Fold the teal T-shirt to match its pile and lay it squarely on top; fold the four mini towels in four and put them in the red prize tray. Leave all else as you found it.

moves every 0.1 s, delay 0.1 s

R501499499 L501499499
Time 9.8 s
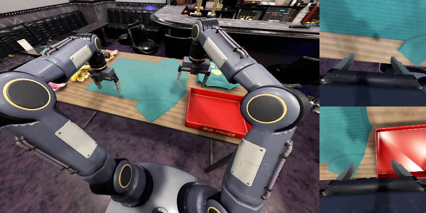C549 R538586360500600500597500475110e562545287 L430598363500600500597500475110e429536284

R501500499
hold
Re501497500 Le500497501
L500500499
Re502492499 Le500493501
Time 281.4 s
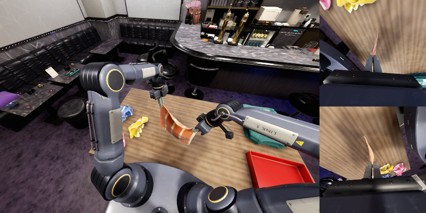C549 R546631319472595515432491428003e603547250 L502631361516595472569509571003e459545313

R503508502502501503500 L502509502
R507514504503501505500 L504515505500499501500
R509517507505501507500 L507517509
R512518509505501507500 L509518511499500501500
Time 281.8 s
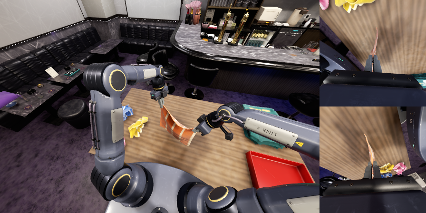C549 R547634320469593518431490428003e605548250 L503635362516595472569509572003e460547315

R513516510504501505500 L510516512
R514513513503501503500 L512514514500500500500
R515510515 L514510516
R515508516 L515508516
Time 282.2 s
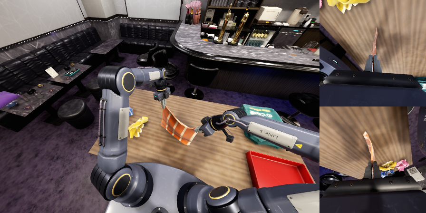C549 R552641325462589523431489428004e612554251 L508642367515595471569511572003e465553321

R516508516 L516508516
R515508516 L515508515
R515509516 L515508515
R515510516501500499500 L515510516501500499500
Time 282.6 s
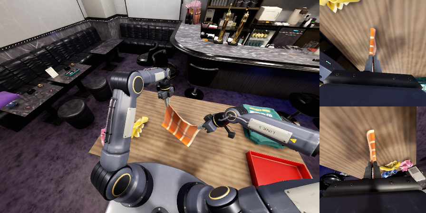C549 R559645331462589524431489428004e616560255 L514645374515595472569510572003e471560327

R515510515502500498500 L515511515502500498500
R514511515502500497500 L515511515502500498500
R514512515503500497500 L514512515502500498500
R514513515 L514514515502500498500
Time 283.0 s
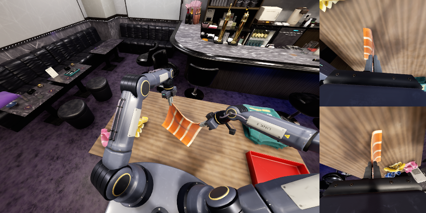C549 R565650338464590525431492428004e619565259 L521650381517595473569508572003e476567331

R514514514502500498500 L513514515503500497500
R514515514503500497500 L514514514503500497500
R513515514504500497500 L513515514503500497500
R512515513503500497500 L513516513504500497500
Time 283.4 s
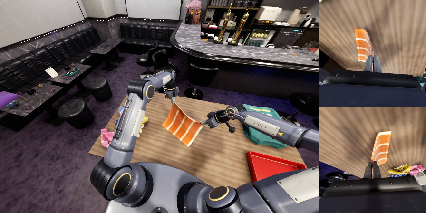C549 R571656344466590528431496428004e620570263 L527656387520595476569503573003e479576335

R512516513503501497500 L512516513504500497500
R512516512503501496500 L511516512504500497500
R512517512504500496500 L511517512503500497500
R509514510503500497500 L509515510503500497500
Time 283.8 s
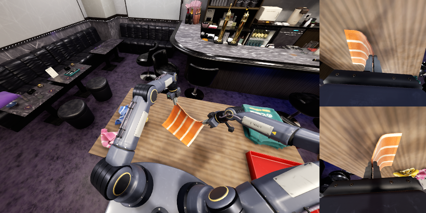C549 R577663350470590532431502428003e622574267 L532663393524595481569498573003e482584338

R506510507502500498500 L506511507
R503505503 L502505503502501498500
L500501500
hold
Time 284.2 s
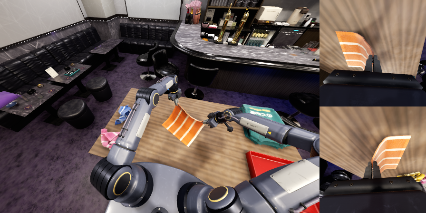C549 R580668353473590534431506428003e622577269 L535668396526595483569494572003e484590339

hold
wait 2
R498499499 L498499499
L498498499
hold
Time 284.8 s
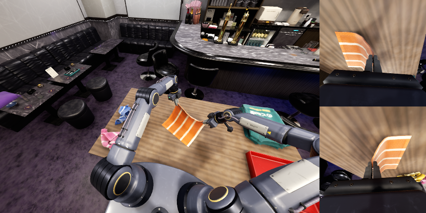C549 R580668353473590534431507428003e622577269 L535668396527595483569493572003e484589339

hold
hold
R496500497501500498500 L496500497502500499500
R493501494502500497500 L493502494503500498500
R490502490503501494500 L490503491505500496500
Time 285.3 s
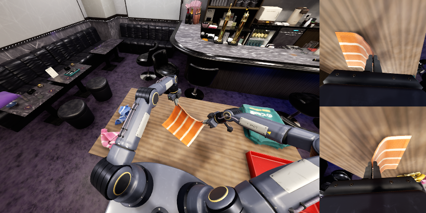C549 R579668353473590535431507428003e621576270 L534668396527595484569492572003e483588339

R488504488504501493500 L488505488506500495500
R486505487504501492500 L486505488507500495500
R486506487504501492500 L486506488508500495500
R487507488504500492500 L487507488507500495500
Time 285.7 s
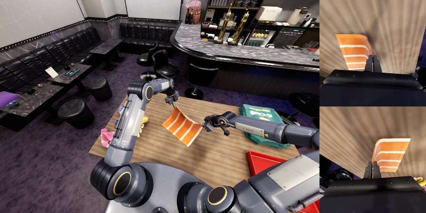C549 R575670349482590539431517429003e615567272 L530670392533594492568483571003e476577337

R487508487505500492500 L487508487507500495500
R487509486505501493500e482492514 L487508487506500495500
R487509487505501495500e500507509 L488508488506500495500
R488510488505500495500 L489510489506500495500
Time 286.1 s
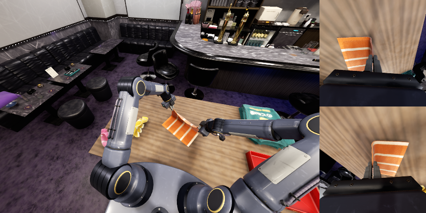C549 R570673344492589545434529431003e605560278 L526673387539592501567471569003e469571335

R490510490505500495500 L489510490505500495500
R489511490506501495500 L489511489505500495500
R489512489506501495500 L488511489505500495500
R489512489506500495500 L489512489505501495500
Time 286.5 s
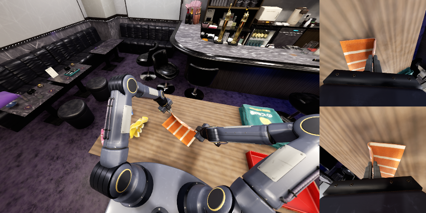C549 R566678340498586551435538434003e610568281 L521678383545589507564462566003e460569335

R490512489505500495500 L490512490505501495500
R489513490505500496500 L490513490505500495500
R490513490505500496500 L490513490505500495500
R490513490505500496500 L491513490505500496500
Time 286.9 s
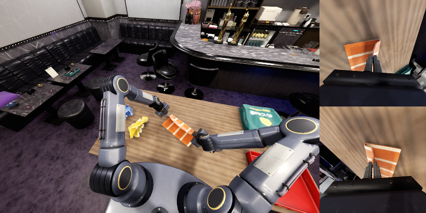C549 R562683336503581558438547437003e613580287 L517683379551585513562453563003e450573337

R490514490505500495500 L491514490505500496500
R490514490504500495500 L491515491505500496500
R491514491504501496500 L490514492505500495500
R492515491504501496500 L491514491504500496500
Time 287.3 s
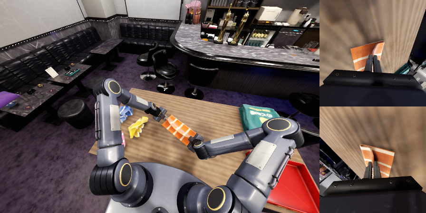C549 R558689332508577563441555440003e612592295 L513689376556581519559446560003e439579339

R492516491504500496500 L491515491504500496500
R493516491504500496500 L493516492504501496500
R493516492504500497500 L493516493504501496500
R494513494503500497500 L495512494503500497500
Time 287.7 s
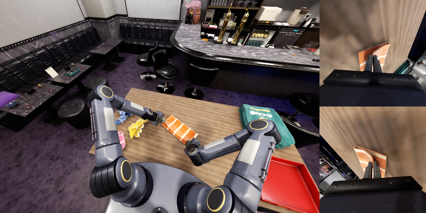C549 R555695328512573567444561444003e608606302 L510695373560577523556439556003e428590340

R496510495502500498500 L496509495502500498500
L498504497502500499500
R499501498
hold
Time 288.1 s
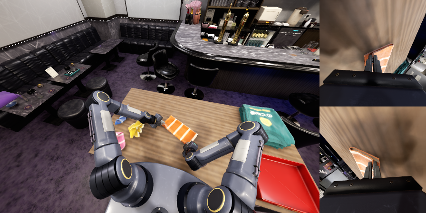C549 R553699327514571569446564446003e605613305 L508699371562574525554436554003e422598339

hold
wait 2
R501500499
L501500499500500500500
hold
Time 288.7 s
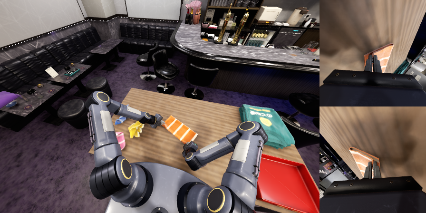C549 R553699327514571569446564446003e605613305 L508699371562574526554436554003e422598339

hold
hold
R500498499501500500510 L500498499500500500510
R500497499500500500519 L500496499500500500519
R501496499 L500495499
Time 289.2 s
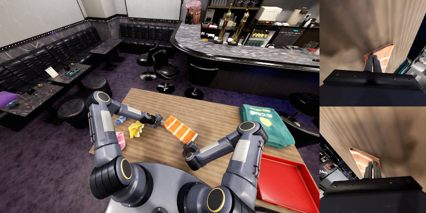C549 R553699327514570570446564446003e606613305 L509700371562574525554436554003e422598339

R500496500 L500495500
R500497499
L500498499
R500499494 L496499497
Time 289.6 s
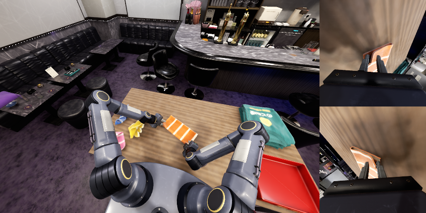C549 R553698327514571569446564446022e606612305 L509698371562574525554436554022e422596339

R499499491 L491499495
R498499490 L487498494
L487497494
L491498496
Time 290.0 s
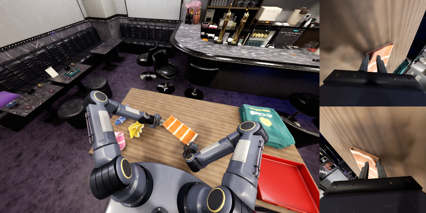C549 R553698324514571569446564446022e606613305 L506698370562574525554436554022e419596338

hold
hold
L500499499
R500499499
R500496497498502501500 L498496498499500502500
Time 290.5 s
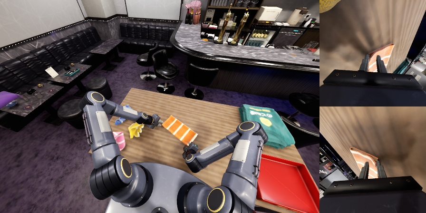C549 R553698324514571569446564446022e605614305 L503697369562574525554436554022e417596337

R499493496495504503500 L497492498498499505500
R499489494491506506500 L495487498497499508500
R499486494488507507500 L494485498495499510503
R499485494487508508500 L494485497495498511500
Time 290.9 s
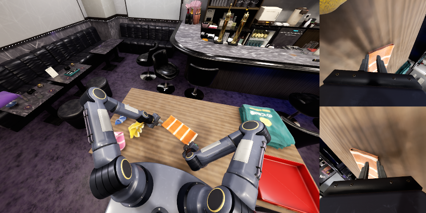C549 R552696323515576564440558445022e607609304 L502695368557578524558441556022e423587337

R499486495487508508504e510473485 L495486496496499511504
R500487497488510509500 L497487495499503510500
R502488499490511509506 L499488495502508508500
R504489502491512509500 L500490494504510507500
